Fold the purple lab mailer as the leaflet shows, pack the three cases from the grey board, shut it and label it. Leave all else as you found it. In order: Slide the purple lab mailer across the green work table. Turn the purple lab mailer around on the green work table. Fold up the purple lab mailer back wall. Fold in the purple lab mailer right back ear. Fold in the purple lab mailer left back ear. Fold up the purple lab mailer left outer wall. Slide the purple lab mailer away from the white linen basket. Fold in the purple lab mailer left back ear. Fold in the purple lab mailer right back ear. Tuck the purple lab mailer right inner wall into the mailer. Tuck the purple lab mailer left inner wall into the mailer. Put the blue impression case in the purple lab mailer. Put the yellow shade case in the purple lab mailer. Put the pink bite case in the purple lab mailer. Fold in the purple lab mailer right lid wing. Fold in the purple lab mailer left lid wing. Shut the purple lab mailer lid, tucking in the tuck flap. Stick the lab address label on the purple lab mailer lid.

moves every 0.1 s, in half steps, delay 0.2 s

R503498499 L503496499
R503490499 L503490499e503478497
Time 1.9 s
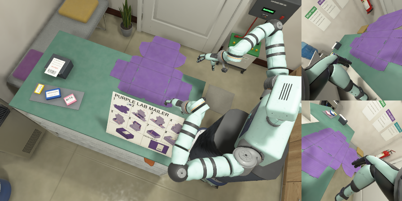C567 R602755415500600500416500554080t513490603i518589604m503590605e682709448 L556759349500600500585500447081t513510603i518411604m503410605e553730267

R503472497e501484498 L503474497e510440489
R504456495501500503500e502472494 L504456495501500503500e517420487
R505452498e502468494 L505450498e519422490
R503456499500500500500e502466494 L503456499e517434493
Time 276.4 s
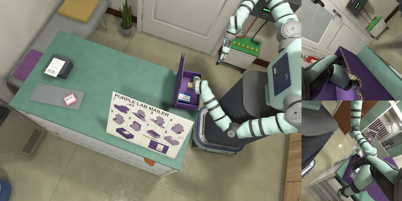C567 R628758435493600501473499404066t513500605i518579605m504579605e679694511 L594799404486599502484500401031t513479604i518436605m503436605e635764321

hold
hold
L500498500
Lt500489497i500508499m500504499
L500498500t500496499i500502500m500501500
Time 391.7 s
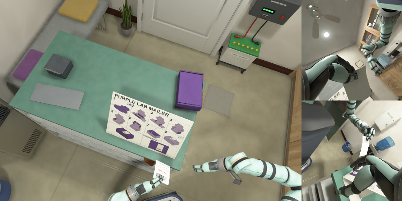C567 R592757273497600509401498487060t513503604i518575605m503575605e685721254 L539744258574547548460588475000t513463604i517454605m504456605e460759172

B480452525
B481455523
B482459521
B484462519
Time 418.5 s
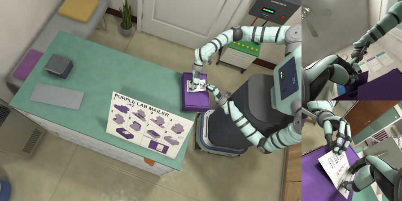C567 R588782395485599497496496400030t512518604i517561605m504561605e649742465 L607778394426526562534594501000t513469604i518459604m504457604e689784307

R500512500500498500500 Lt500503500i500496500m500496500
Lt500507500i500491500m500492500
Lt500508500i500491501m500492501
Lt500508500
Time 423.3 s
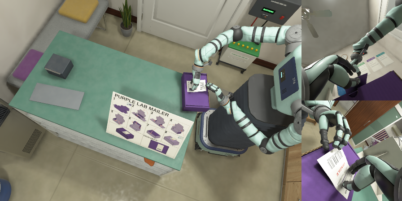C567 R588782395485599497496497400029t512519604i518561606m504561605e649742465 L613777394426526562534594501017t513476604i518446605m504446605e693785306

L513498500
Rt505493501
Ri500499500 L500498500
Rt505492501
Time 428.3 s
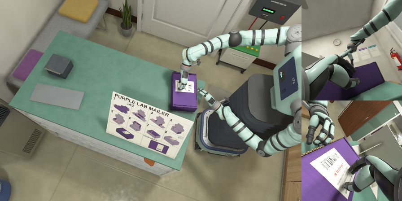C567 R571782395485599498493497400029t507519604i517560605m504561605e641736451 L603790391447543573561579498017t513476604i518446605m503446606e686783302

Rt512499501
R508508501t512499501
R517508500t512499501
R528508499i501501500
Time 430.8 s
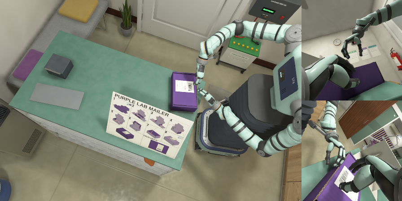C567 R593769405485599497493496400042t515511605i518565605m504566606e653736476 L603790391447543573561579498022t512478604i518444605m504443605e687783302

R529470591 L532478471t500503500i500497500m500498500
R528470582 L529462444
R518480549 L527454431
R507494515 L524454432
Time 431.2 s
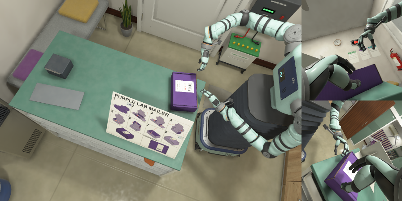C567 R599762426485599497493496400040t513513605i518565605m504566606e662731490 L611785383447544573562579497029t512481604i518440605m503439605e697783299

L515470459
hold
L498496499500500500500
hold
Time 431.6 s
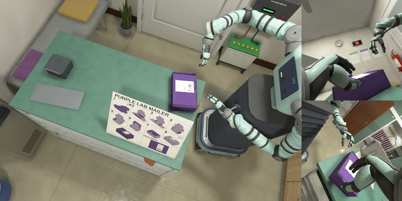C567 R599762426486599497493496400040t513513605i518565605m504566606e663731491 L613780375447544573562579498029t512481604i518440605m503439605e707782297

hold
hold
hold
L503498499
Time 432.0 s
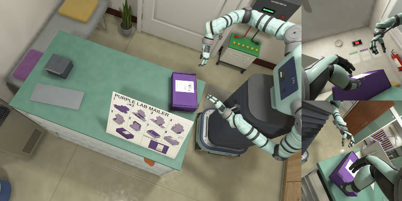C567 R599762427486599497493496400040t513513605i518565605m504566606e663731491 L613780376447544573562579497030t512481604i518440605m503439605e707782298

hold
R503496499
hold
hold
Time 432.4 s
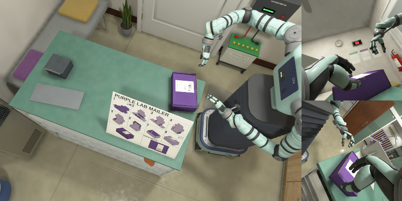C567 R599762426486599497493496400040t513513605i518565605m504566606e663731491 L613780376447544573562579497030t512481604i518440605m503439605e707782297

hold
hold
hold
hold
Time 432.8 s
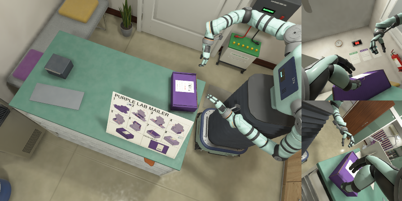C567 R599762426486599497493496400040t513513605i518565605m504566606e663731491 L613780376447544573562579497030t512481604i518440605m503439605e707782297

hold
hold
hold
hold
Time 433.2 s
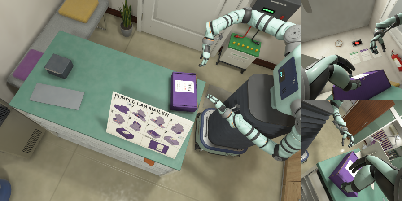C567 R599762426486599497493496400040t513513605i518565605m504566606e663731491 L613780376447544573562579497030t512481604i518440605m503439605e707782297

done
